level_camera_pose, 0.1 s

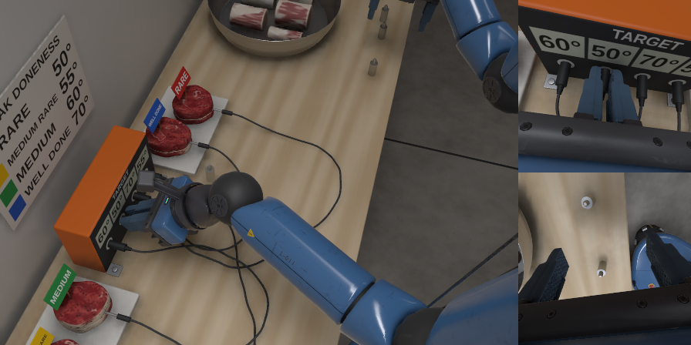R 285 747 939, -5 99 10, 96 8 -26, 94. L -198 790 485, -76 61 23, 29 0 96, 12. Base. Camera 848, 1 81 59, 100 -1 0
R571687485495599510596508474094 L451698371424561523529500596012 B500500500

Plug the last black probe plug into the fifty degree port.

R572687485495599510596508474094 L451697371423560523529500596032
